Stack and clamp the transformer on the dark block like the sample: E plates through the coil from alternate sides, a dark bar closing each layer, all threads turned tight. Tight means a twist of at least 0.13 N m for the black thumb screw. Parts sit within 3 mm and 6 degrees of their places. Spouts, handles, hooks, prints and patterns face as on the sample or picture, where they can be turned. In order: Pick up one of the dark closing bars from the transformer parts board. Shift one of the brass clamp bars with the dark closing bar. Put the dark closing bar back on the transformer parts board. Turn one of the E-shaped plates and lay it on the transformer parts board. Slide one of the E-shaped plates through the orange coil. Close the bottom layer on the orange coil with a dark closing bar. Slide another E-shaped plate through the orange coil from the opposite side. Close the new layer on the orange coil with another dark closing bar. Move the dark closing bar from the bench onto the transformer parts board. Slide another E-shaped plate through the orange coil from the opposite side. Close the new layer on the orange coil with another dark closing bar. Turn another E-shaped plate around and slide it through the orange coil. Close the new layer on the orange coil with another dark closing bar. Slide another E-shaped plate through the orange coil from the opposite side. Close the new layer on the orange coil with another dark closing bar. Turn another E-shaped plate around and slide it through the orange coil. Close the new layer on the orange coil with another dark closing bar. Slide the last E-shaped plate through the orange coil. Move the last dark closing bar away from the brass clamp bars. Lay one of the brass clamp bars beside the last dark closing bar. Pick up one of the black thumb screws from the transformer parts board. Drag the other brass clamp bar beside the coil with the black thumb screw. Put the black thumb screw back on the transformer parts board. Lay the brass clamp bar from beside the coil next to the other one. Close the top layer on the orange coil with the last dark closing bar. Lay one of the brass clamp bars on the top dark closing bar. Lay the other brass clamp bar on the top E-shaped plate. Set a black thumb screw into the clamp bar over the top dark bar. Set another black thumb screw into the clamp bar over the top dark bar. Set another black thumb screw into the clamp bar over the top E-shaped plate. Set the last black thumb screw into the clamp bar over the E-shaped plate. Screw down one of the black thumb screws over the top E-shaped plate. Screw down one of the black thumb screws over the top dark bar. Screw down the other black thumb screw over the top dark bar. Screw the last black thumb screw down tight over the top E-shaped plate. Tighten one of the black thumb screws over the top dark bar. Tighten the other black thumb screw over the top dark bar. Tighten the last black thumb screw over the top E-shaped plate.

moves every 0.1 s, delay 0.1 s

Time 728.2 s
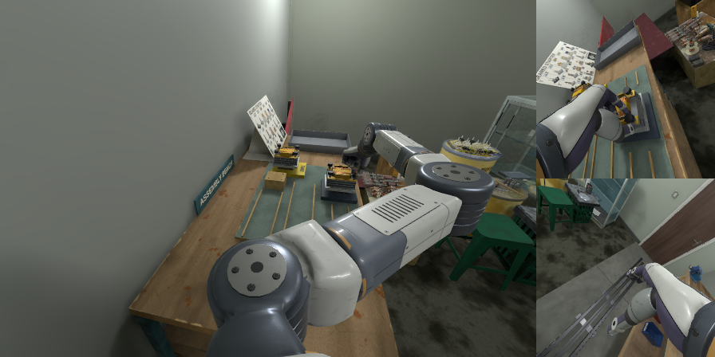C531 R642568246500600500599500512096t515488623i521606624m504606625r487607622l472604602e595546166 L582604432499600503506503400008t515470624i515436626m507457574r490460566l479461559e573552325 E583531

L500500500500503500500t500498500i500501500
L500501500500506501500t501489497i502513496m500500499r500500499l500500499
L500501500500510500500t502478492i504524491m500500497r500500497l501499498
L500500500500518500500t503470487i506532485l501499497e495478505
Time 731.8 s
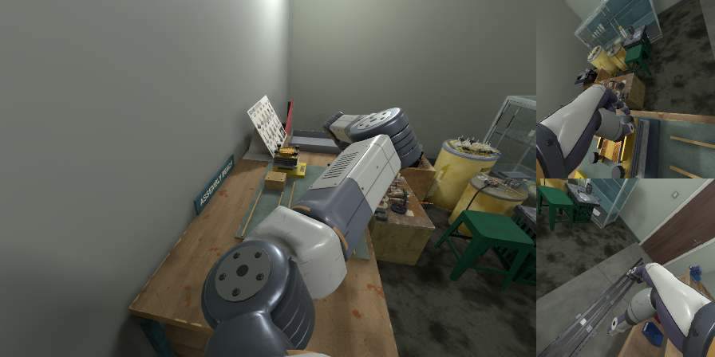C531 R642568246500600500599500512096t515488623i521606624m504606625r487607622l472604602e595546166 L583603432503600501408504461009t516470624i517437626m507455563r490457556l478458551e553537347 E583531

L501500499500457500500t499502500i498497500m499501509r500502507l501502506e532494464
L502499498500451500500m499500506r500500504l500501504
L500500499500453501500m500500502r500500502
L499501500500455501500m500500502r500500502l500500502
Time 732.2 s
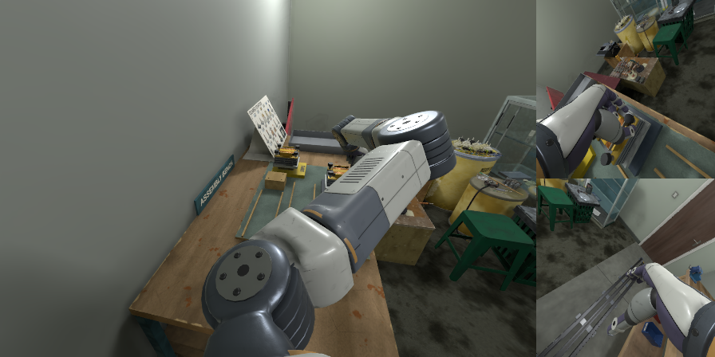C531 R642568246500600500599500512096t515488623i521606624m504606625r487607622l472604602e595546167 L583603432503600502437503423016t515475624i515431626m506457571r490459562l479460556e563536336 E583531

L500501501500458501500i500501500
L501500501501460501500
L501500500501469500500m500499502r500500502l500500502
L500500499501484500500m500499501
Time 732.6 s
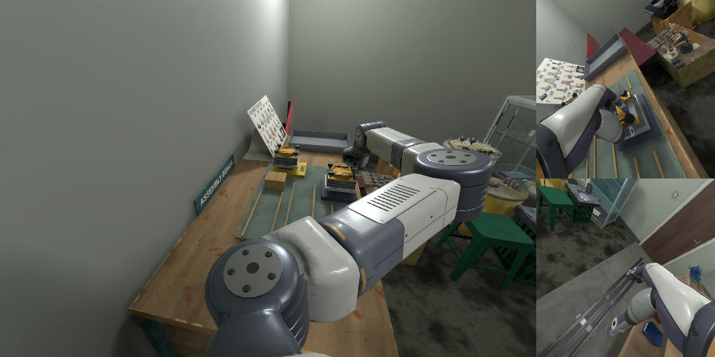C531 R642568246500600500599500512096t515488623i521606624m504606625r487607622l472604602e595546166 L583604432500600503493503400015t515474624i515431626m506457573r490459564l478460558e572549325 E583531

L499500500
Lr500501501
hold
Lt500495500i500506500
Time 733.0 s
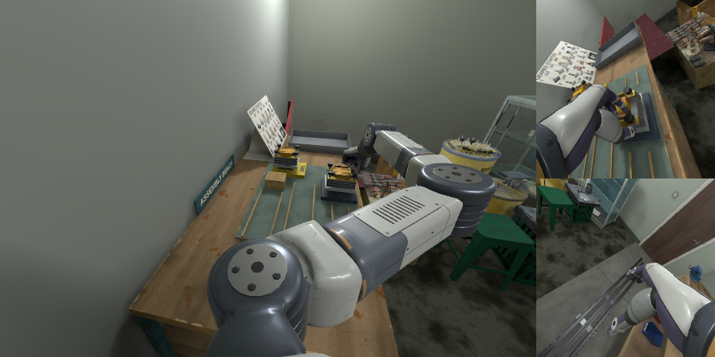C531 R642568246500600500599500512096t515488623i521606624m504606625r487607622l472604602e595546166 L583604432500600504507504400015t515474624i515432626m506457574r490459566l478460560e573553324 E583531

L501500500499501500500
Lt500495500i500507500
L500500500500501500500t500496500
L500500500500501500500t499496500i500501499
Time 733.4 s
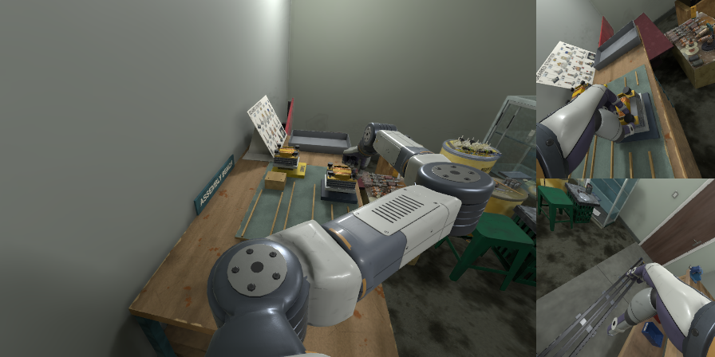C531 R642568246500600500599500512096t515488623i521606624m504606625r487607622l472604602e595546166 L583604432500600503506503400009t515470624i515436626m506456574r490460566l478460560e573553325 E583531

L500500499500502500500t500499500i501505499
L500500500500504500500t501489496i503516495m500500499r500499498l501500499
L500500500500508500500t502478492i505527490m500500497r500500497l501500497
L500500500500516500500t503471487i506533484
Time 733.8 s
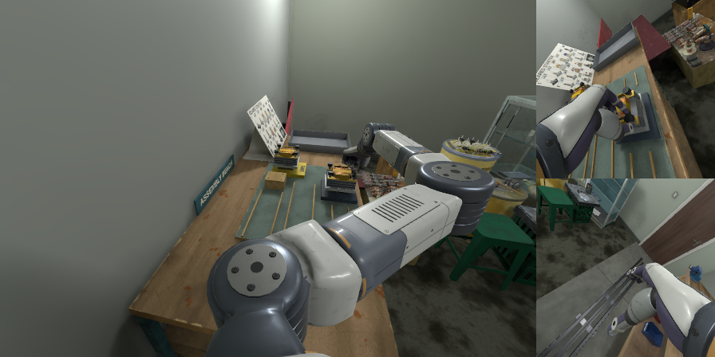C531 R642568246500600500599500512096t515488623i521606624m504606625r487607622l472604602e595546166 L583604432500600503503503400006t516468624i515438626m506456574r490460566l478460559e573552325 E583531

L500500499500528499500i506531485m500500497r500500497
L500500499500537499500t501471487i506531485m500500497r500500497l500500498
L501500499500540500500t499472488i506532485m500500497l500500498
L501500499500540500500m500500497r499500497l501499498e477478526
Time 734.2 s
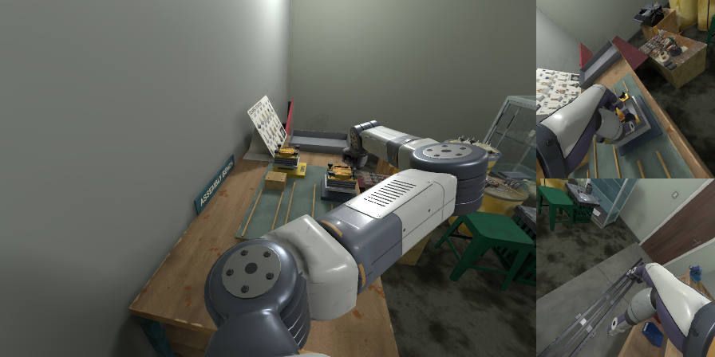C531 R642568246500600500599500512096t515488623i521606624m504606625r487607622l472604602e595546166 L582604432501600503468503405004t520467624i515439626m506456570r491460562l479460556e570543328 E583531

L502499498500541500500t495473488m500500497l501499498
L502499498500541499500m500500497r500500497l500499498
L502499498499541499500t491475489m500500497r500499497l500500498e469502534
L502499497499532500500
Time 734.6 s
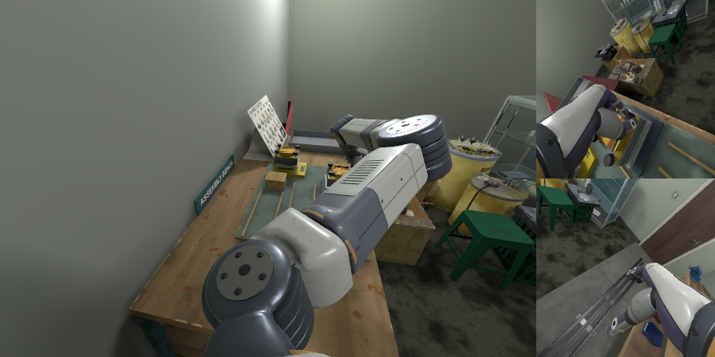C531 R642568246500600500599500512096t515488623i521606624m504606625r487607622l472604602e595546166 L582604432502600503422503437002t525464623i515439626m507456567r490460559l479459554e560538339 E583531

L501499497499518500500t489475489i507533483m500500497l500499498
hold
Lt489475489i506532484m500499498r500499499
hold
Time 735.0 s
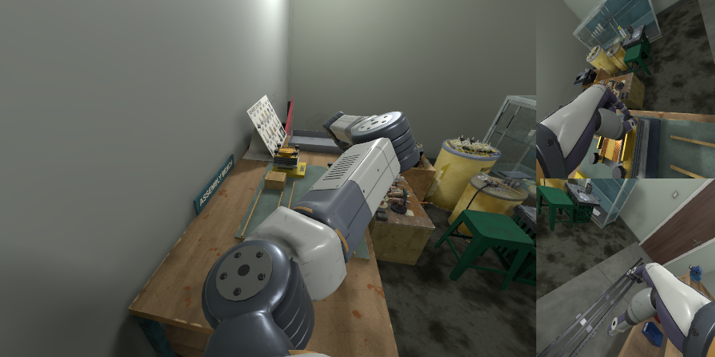C531 R642568246500600500599500512096t515488623i521606624m504606625r487607622l472604602e595546166 L583604432503600501407503463001t521465623i516441625m507456563r490459557l478459551e553539347 E583531

Lt497487495i503516494
L497499503500499500500t502500500i500499500m500501501r500501501
Lt502502500i499497500
Lt501504500i499496500
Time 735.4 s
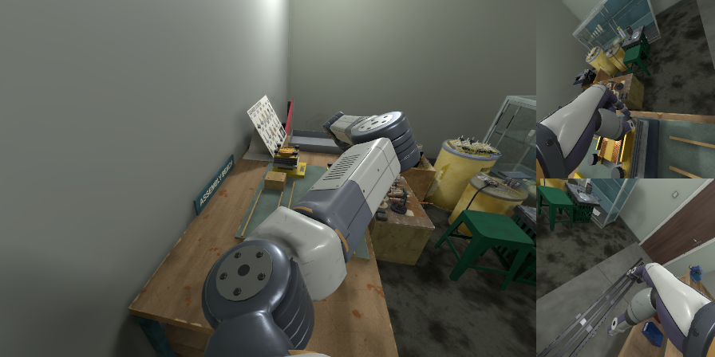C531 R642568246500600500599500512096t515488623i521606624m504606625r487607622l472604602e595546166 L583604432503600501407504463003t520466624i516441625m507455563r490459556l478458551e553539347 E583531

L498500502500498501500t498507500i499494500m500500502r500500502l500501501
L498500501500497501500t495508500i499494499m500502504r500500502l501503503
L499501500500486500500t495505501i499494500m500501506r500500505l500502505
L501500500500465500500t496502501i500498500l500501503e526492471
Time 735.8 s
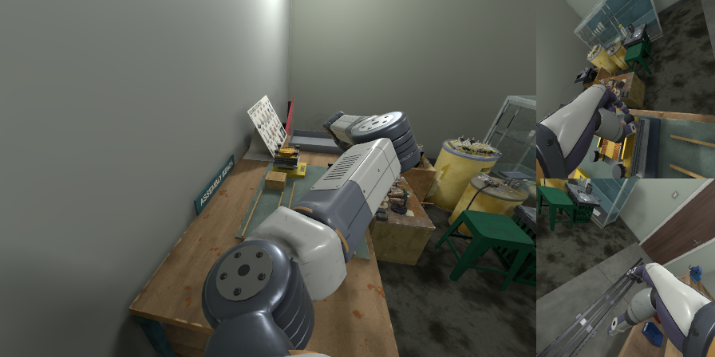C531 R642568246500600500599500512096t515488623i521606624m504606625r487607622l472604602e595546166 L583604432503600501408503461012t520472624i515434625m507456565r490459558l478460552e554539346 E583531

L502499499500452500500l500500502
L501499498501452501500m500500502r500500502l500500502
L500500499501455501500t499500500i500501500m500500502r500500502
L500501501500457501500
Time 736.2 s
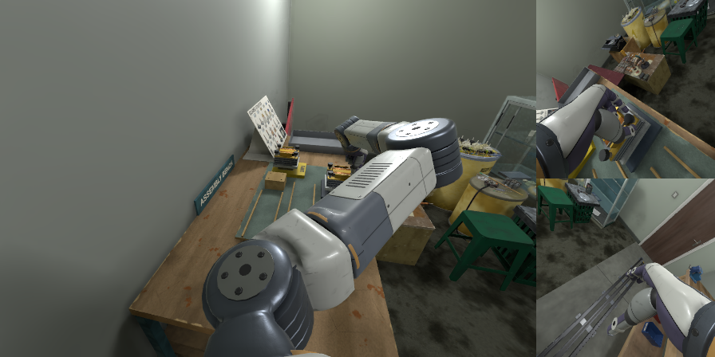C531 R642568246500600500599500512096t515488623i521606624m504606625r487607622l472604602e595546167 L582604432502600502444503417015t516474625i515431625m507457570r490460563l478461556e565539334 E583531

L500501501500459500500m499500502r500500502l501500502e516529481
L500501500501463500500m499500502r500500502
L501499500501477500500m500500502
L501500500m500499502l500500501
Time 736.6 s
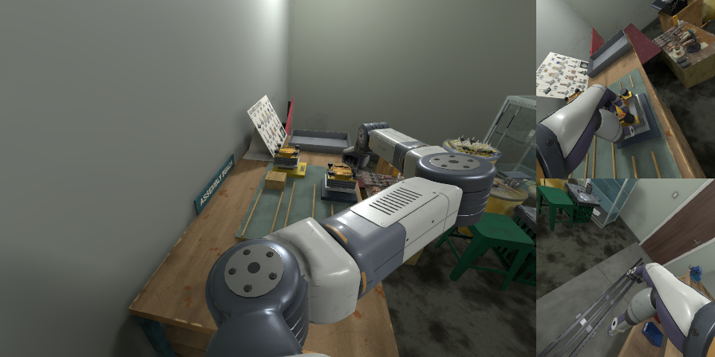C531 R642568246500600500599500512096t515488623i521606624m504606625r487607622l472604602e595546166 L582603432500600503499503400015t515474625i515432625m506458572r490460565l479461559e573550325 E583531

L499500501500498500500
hold
L500500500
hold
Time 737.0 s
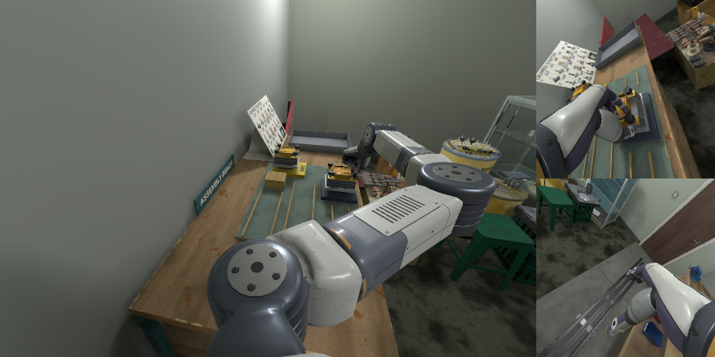C531 R642568246500600500599500512096t515488623i521606624m504606625r487607622l472604602e595546166 L583603432500600504507504400015t515474625i515432625m506457574r490460566l479461559e573553324 E583531

hold
hold
L501500499499500500500
hold
L500500500
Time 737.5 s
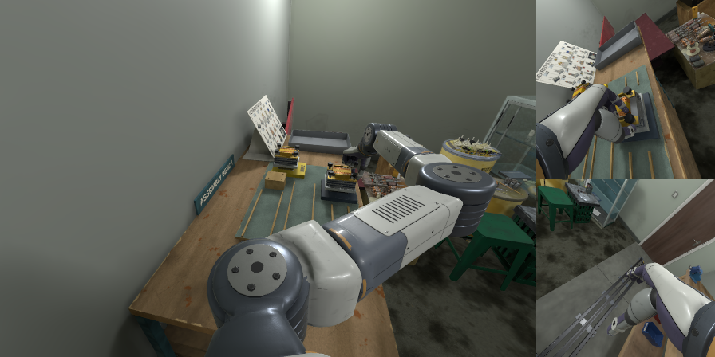C531 R642568246500600500599500512096t515488623i521606624m504606625r487607622l472604602e595546166 L583603432500600503507503400015t515474625i515432625m506457574r490460566l479461559e573553324 E583531

hold
hold
L500500500500501500500t500494500i500505500
hold
L500500500500501500500t500494500i500505500
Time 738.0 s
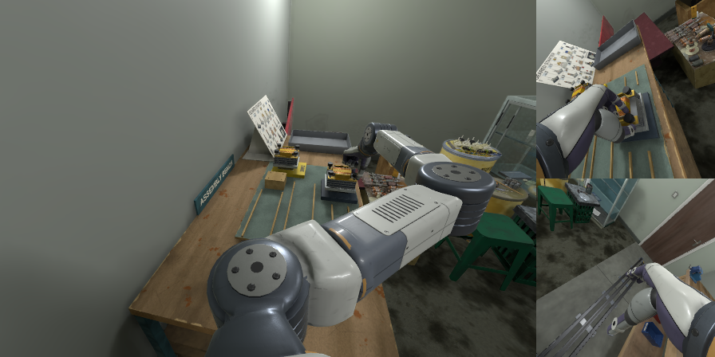C531 R642568246500600500599500512096t515488623i521606624m504606625r487607622l472604602e595546166 L583603432500600503506503400011t515472625i515434626m506457574r490460566l479461559e573552324 E583531

L500500500500501500500t499495500i500505500
L500500500500502500500t500495500i500501500
L500500500500503500500t500495498i501506498
L500500500500505500500t502484494i503517494m500500498r500500498l500500498
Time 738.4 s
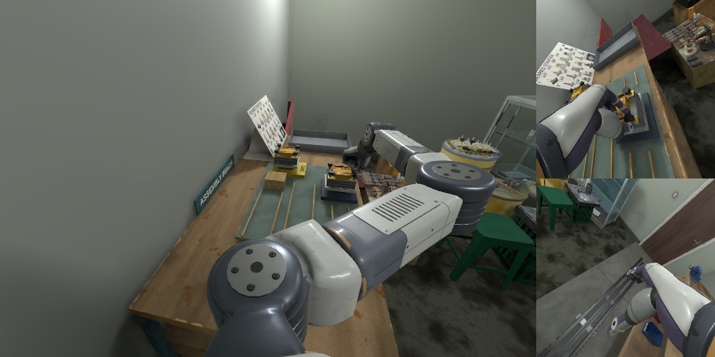C531 R642568246500600500599500512096t515488623i521606624m504606625r487607622l472604602e595546166 L583603432500600503504503400006t515467625i515436626m506457574r490460566l479461559e573552324 E583531

L500500500500510500500t503474488i505528488m500500497r500500497l501500497
L500500500500519500500t503470486i505530486m500500497
L500500500500526500500t502471487m500500497r500500497l501499497e491472509
L501499500500530500500m500500497r499500497
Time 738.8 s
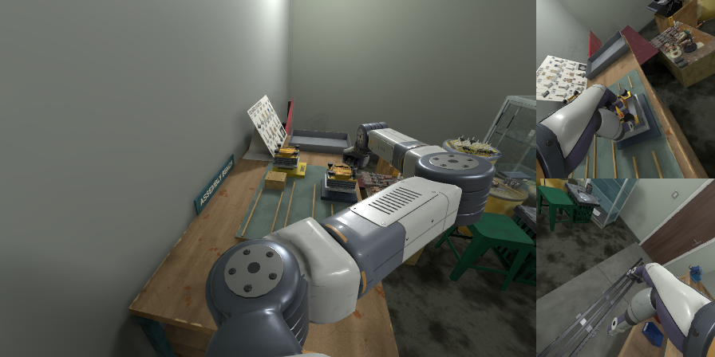C531 R642568246500600500599500512096t515488623i521606624m504606625r487607622l472604602e595546166 L582604432500600503485503401003t518465624i516438625m506456571r491460563l479461557e572548325 E583531

L502499500500532499500m500500497l500500498
L502500499500532499500t497472487m500500497r500500497l500500498
L501499499500530500500
L501499499500520500500t496473488m500500497r500499497l500499498
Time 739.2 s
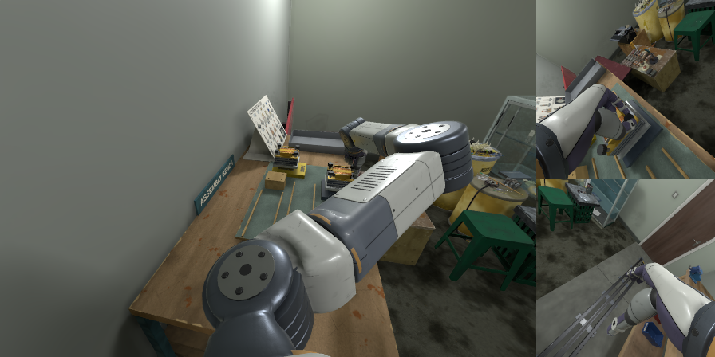C531 R642568246500600500599500512096t515488623i521606624m504606625r487607622l472604602e595546166 L583604432502600502444503417002t521464624i516438625m506456568r490460560l479460554e566538332 E583531

hold
Lm500500497l500499498
Lt496473488i504527487m500499498r500499498
L498499501500501500500
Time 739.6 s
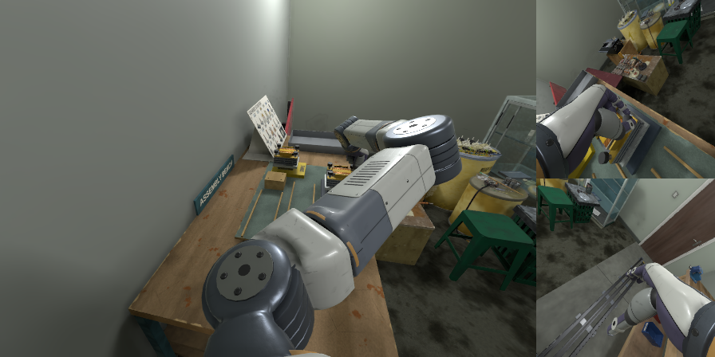C531 R642568246500600500599500512096t515488623i521606624m504606625r487607622l472604602e595546166 L583604432502600502434503425001t520464624i517440625m506456564r490459557l478459552e563537336 E583531

L498499501500509500500
L498499501501517500500m500499499r499498499l500499500
L498499501501521500500e484497518
L498499501500522500500
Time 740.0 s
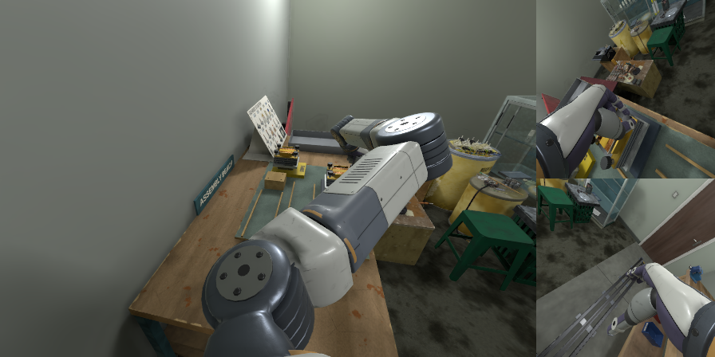C531 R642568246500600500599500512096t515488623i521606624m504606625r487607622l472604602e595546166 L583604432503600502423504436002t520464624i516440624m506455563r490457556l478458551e561537338 E583531

L497499502500522500500
L495499503500520501500t495474488i505524488
L495499504500513500500t499474488
hold
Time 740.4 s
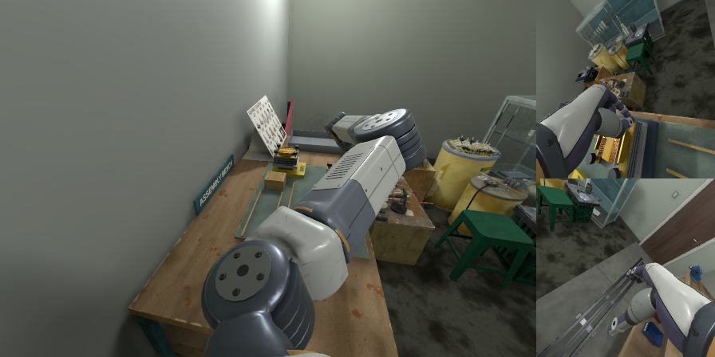C531 R642568246500600500599500512096t515488623i521606624m504606625r487607622l472604602e595546167 L584603431503600501408503461000t521456621i517448622m506455563r489457556l478458551e554537346 E583531

L494501505i504520490
hold
Lt493515503i498487503m500502508r501503507l501502506
Lt493520504i498485503
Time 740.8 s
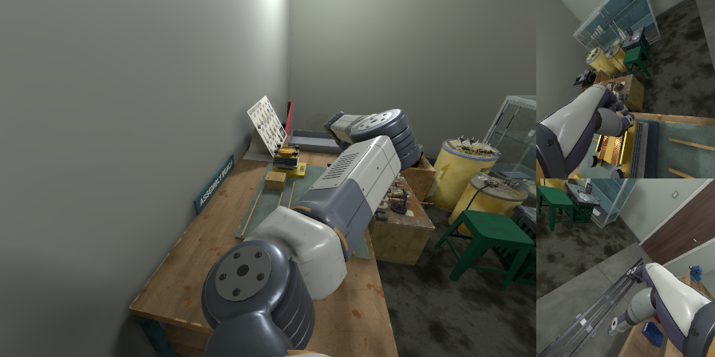C531 R642568246500600500599500512096t515488623i521606624m504606625r487607622l472604602e595546167 L584603431504600501407504463000t522454621i517447623m506455563r489457556l478458551e553538347 E583531

Lm500501507r500502506
L494504504500498501500t490522504
L495504503500498501500t490518502m500500502r500500502l500500502
L499502501500498501500t496506500m500500502r500500502
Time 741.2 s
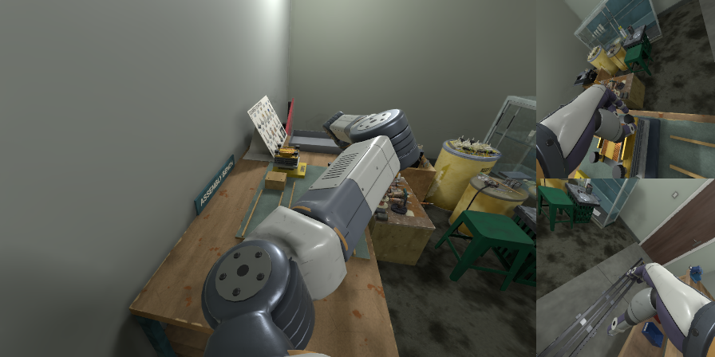C531 R642568246500600500599500512096t515488623i521606624m504606625r487607622l472604602e595546166 L583603432504600501408504462015t515475625i515433626m507456571r490460563l479460557e553538347 E583531

L501500499500495501500t501499500m500500502r500500502
L501499498500476500500t502495500m500500502r500500502e518491480
L501500499500457500500t502496500l500501501
L501499499500451500500
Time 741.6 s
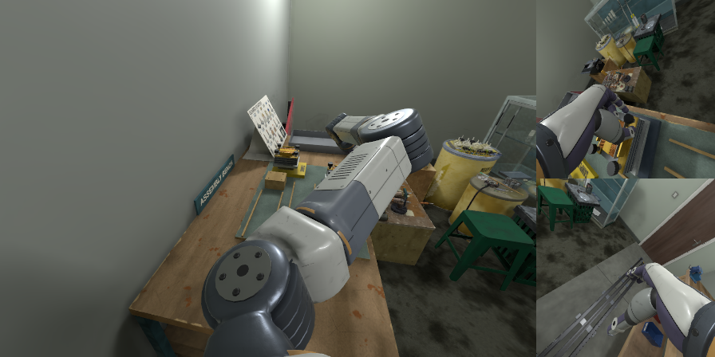C531 R642568246500600500599500512096t515488623i521606624m504606625r487607622l472604602e595546166 L583604432503600501419503442016t514476625i515432626m507457573r490460565l478460559e556537343 E583531

L501500499501453501500e531512465
L500500500501456501500l501500500
L500500501500459501500
L500500501500460500500
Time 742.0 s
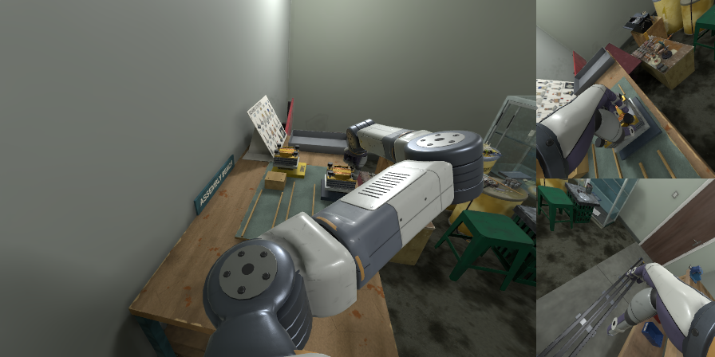C531 R642568246500600500599500512096t515488623i521606624m504606625r487607622l472604602e595546166 L583604432501600503472503404015t515474625i515432626m507457574r490460566l479461559e569541329 E583531

L501500500501469500500
L501500500501484500500
L500500500500495500500
hold
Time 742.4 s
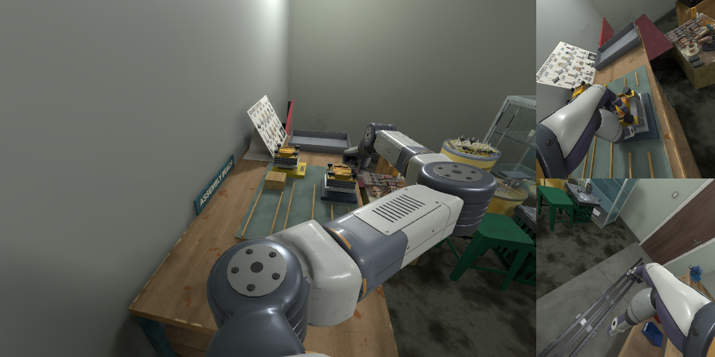C531 R642568246500600500599500512096t515488623i521606624m504606625r487607622l472604602e595546166 L583604432500600504507504400015t515474625i515432626m507457574r490460566l479461559e573552324 E583531

hold
L500500500500501500500t500494500i500506500
hold
L500500500500501500500t500494500i500506500
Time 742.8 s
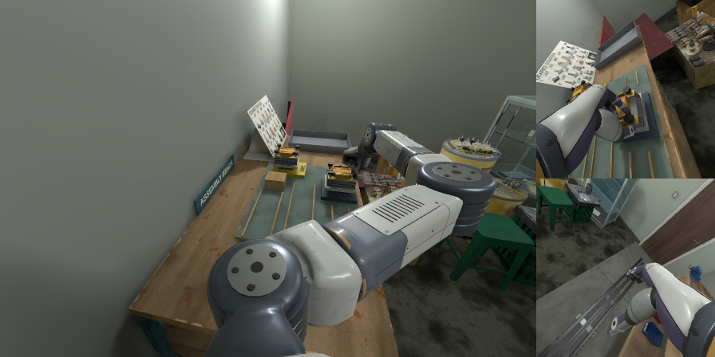C531 R642568246500600500599500512096t515488623i521606624m504606625r487607622l472604602e595546166 L583604432500600503507503400011t515472625i515434626m507457574r490460566l479461559e573552324 E583531

L500500500500501500500t500494500i500502500
L500500500500502500500t500495500
L500500500500503500500t500495498i501508498
L500500500500506500500t502484494i504520493m500500498r500500498l500500498
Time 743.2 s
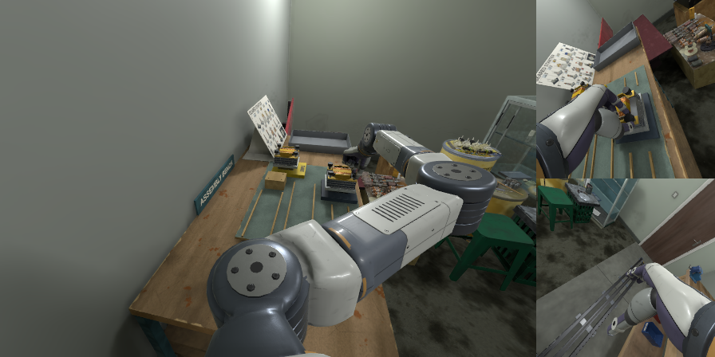C531 R642568246500600500599500512096t515488623i521606624m504606625r487607622l472604602e595546166 L583603432500600504504504400006t515467625i515436626m507457574r490460566l479461559e573552324 E583531

L500501500500510500500t503473488i506530487m500500497r500500497
L500500500500518500500t503470487i506532485m500500497l501500497e495478505
L501500499500526500500m500500497r500500497
L501500500500531499500m500500497r500500497l501499498
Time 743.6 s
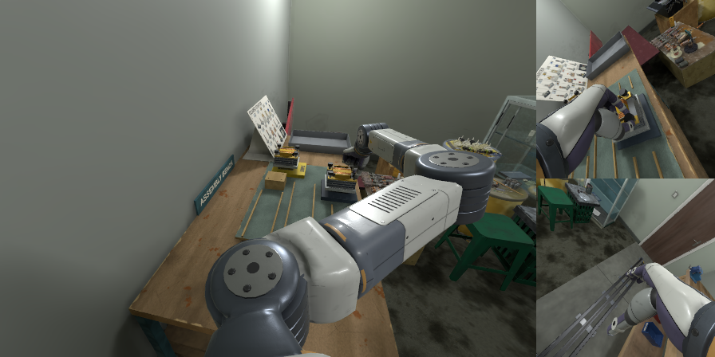C531 R642568246500600500599500512096t515488623i521606624m504606625r487607622l472604602e595546166 L582604432500600503485503401004t517466624i515438626m507456571r490460563l479461557e572547325 E583531

L501500500500532500500m500500497l500500498
L502500499500532500500t497471487m500500497r500500497l500500498
L503499499500530500500
L502499499500520500500t493473487i506532485m500500497r500499497l500499498
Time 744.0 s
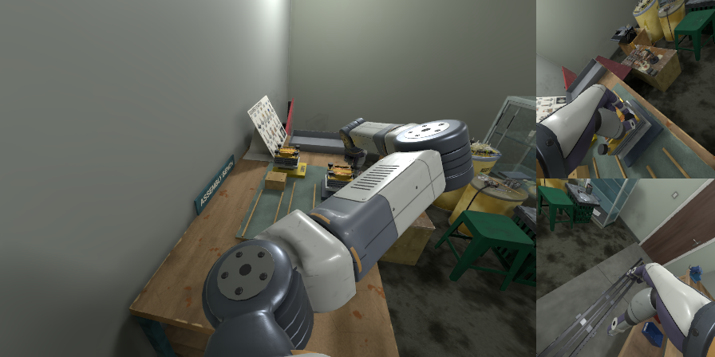C531 R642568246500600500599500512096t515488623i521606624m504606625r487607622l472604602e595546166 L582604432502600503444504417003t522465624i515438626m507456567r490460560l479460554e566538332 E583531

hold
Lt492473487m500500497l500499498
Lm500499498r499499498
L502499498499502500500
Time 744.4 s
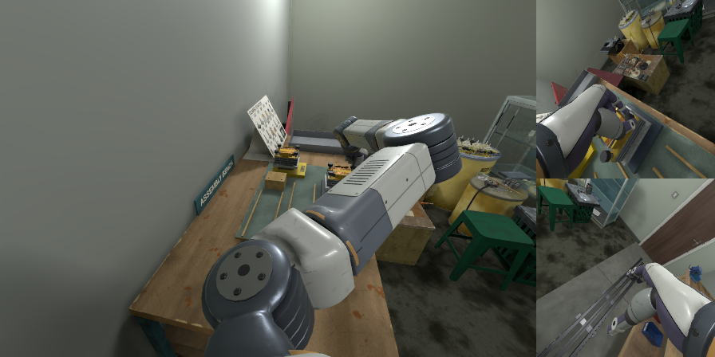C531 R642568246500600500599500512096t515488623i521606624m504606625r487607622l472604602e595546166 L582604432502600503435504424003t522465624i515438626m507456564r490459558l479459552e563536336 E583531

L502499499499509500500t491473488m500499499l500499499e492496507
L502499499500517500500
L501499499500521500500t490473487i506532484r500498499
L498499501500521500500
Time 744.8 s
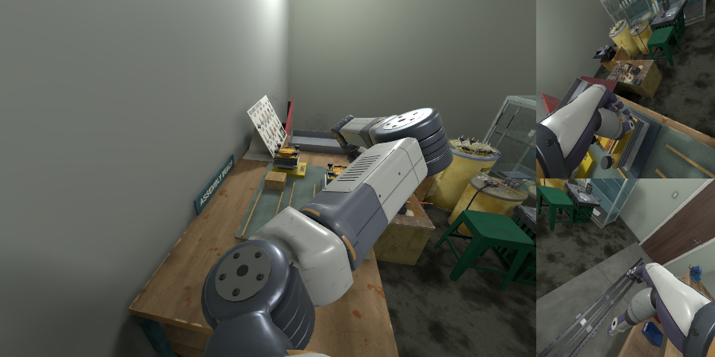C531 R642568246500600500599500512096t515488623i521606624m504606625r487607622l472604602e595546166 L583604432503600502424503436002t519465624i516440625m507455563r490458556l478458551e560535339 E583531

L496499503500513500500t495472487i504526487
Lt503473488
Li502514493
hold
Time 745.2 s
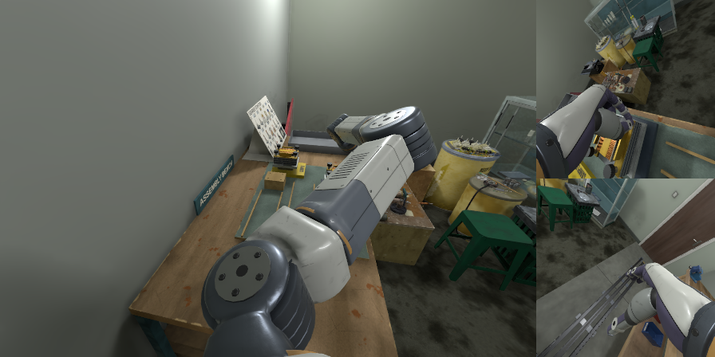C531 R642568246500600500599500512096t515488623i521606624m504606625r487607622l472604602e595546167 L584604431504600501414504449000t516463623i519454620m507455563r490457556l478458551e556536343 E583531

hold
Lt501482492i501506496m499501502r500501502l500501501
L494501507t499498498i498491502m499501506r500502506l501501503
Lt498510501i497479505m500503509r500501506l501503506
L495501507501498501500t498511501i497477505m500501508r500502508l501502507
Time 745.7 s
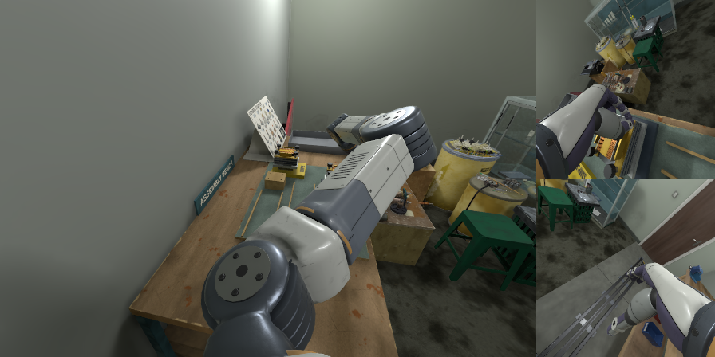C531 R642568246500600500599500512096t515488623i521606624m504606625r487607622l472604602e595546167 L584603431504600501414504449000t517464623i519453620m506456567r490459559l478459553e556536343 E583531

L495502507501497501500i496475505m500500506r500501505
L496503508500494501500i495473505r500501503
L498504504499479501500i497490501r500500501l500500501e513498485
L500500499500462501500i500502500e526499470
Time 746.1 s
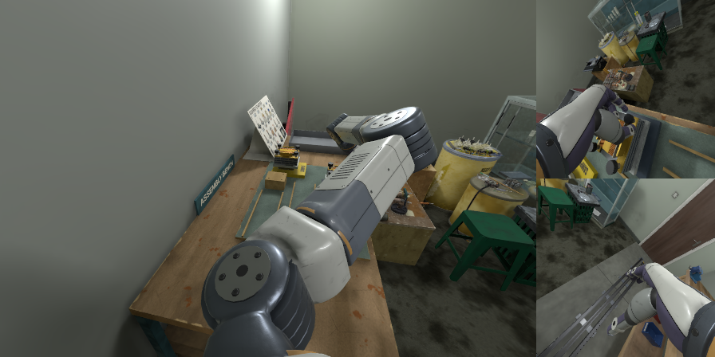C531 R642568246500600500599500512096t515488623i521606624m504606625r487607622l472604602e595546166 L583604432503600501418503443017t515474624i514426626m506457574r490460565l479461559e557536342 E583531

L501497496501455501500i501507500
L501498498501457501500
L500501501500459500500
L500502502500459500500
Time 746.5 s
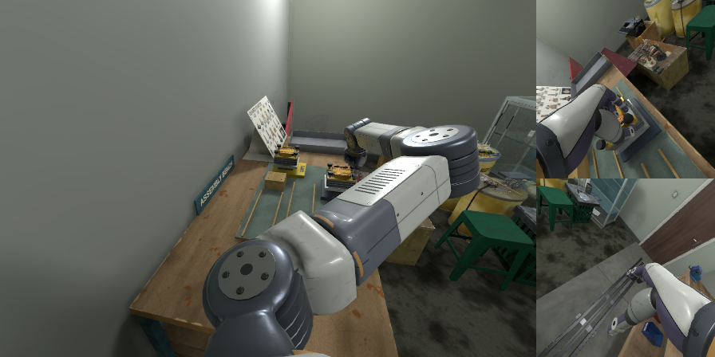C531 R642568246500600500599500512096t515488623i521606624m504606625r487607622l472604602e595546167 L583603432501600503465503406015t515474624i515431626m506457574r490460566l479461559e567539331 E583531

L500501501501463500500
L501500499501477501500
L500499499
hold
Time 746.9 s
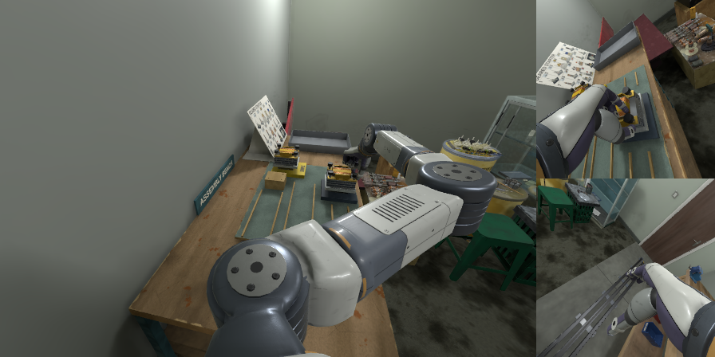C531 R642568246500600500599500512096t515488623i521606624m504606625r487607622l472604602e595546167 L583604432499600504507504400015t515474624i515431626m506457574r490460566l479461559e573552324 E583531

L499500501
hold
Li500502499
Lt500496500i500506500
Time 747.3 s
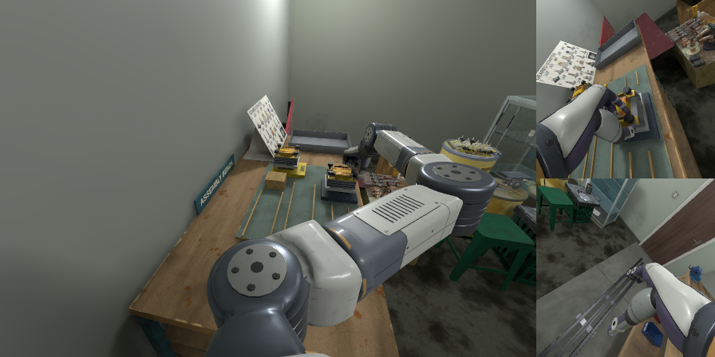C531 R642568246500600500599500512096t515488623i521606624m504606625r487607622l472604602e595546166 L583604432499600503507503400015t515474624i515432626m506457574r490460566l479461559e573552324 E583531

L500500500500501499500
Lt500496500
L500500500500501500500t500496500i500501499
hold
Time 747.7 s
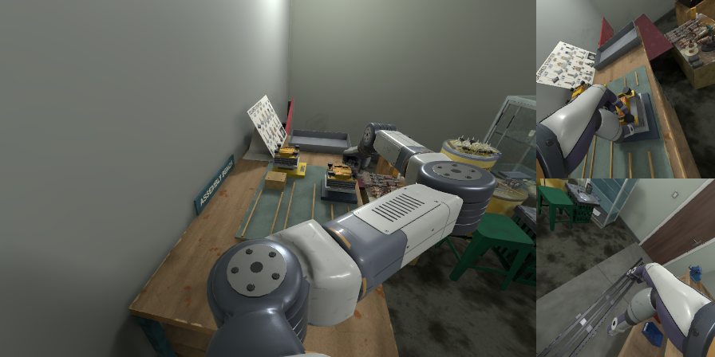C531 R642568246500600500599500512096t515488623i521606624m504606625r487607622l472604602e595546166 L583604432500600504506504400009t515470624i515436626m506457574r490460566l479461559e573552324 E583531

L500500500500502500500t500497500
L500500500500505500500t500496500
L500500500500508500500t501495499i501506499
L500500500500517500500t502484495i503517495m500500497r500500498l500499498
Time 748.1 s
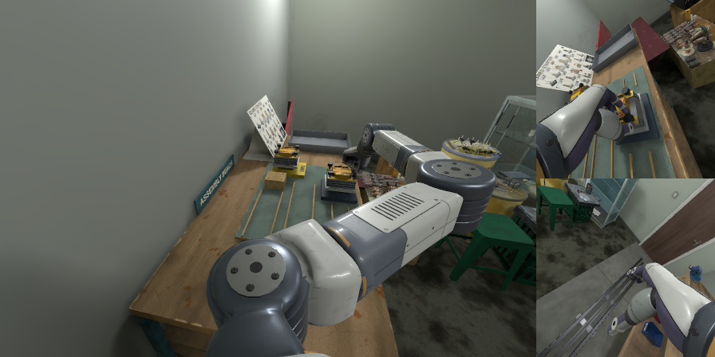C531 R642568246500600500599500512096t515488623i521606624m504606625r487607622l472604602e595546166 L583604432500600503501503400006t515467625i515435625m506457574r490460566l479461559e573551324 E583531

L500500500500529500500t503474489i505527489r500500497l501500497
L500500500500537500500t502472487i505528487m500500497l501499497
L500500500500540500500t501471487i506529487m500500497r500500497l501499497
L500500500500540500500t498475489i505526489m500500497r500500497
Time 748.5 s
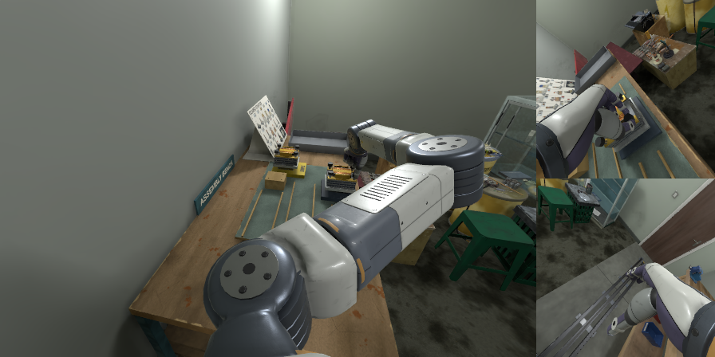C531 R642568246500600500599500512096t515488623i521606624m504606625r487607622l472604602e595546166 L583604432501600503460503408003t520465624i515438625m506456571r490460563l479461556e570542328 E583531

L501499500500540500500t496473488i505529487m500500497l500500498e473486531
L501499500500540500500t494474488i506529487m500500497r500500497l500500498
L499499500500540500500m500500497l500500498
L496499502501530500500t496473488m500500497r500499497l500499498
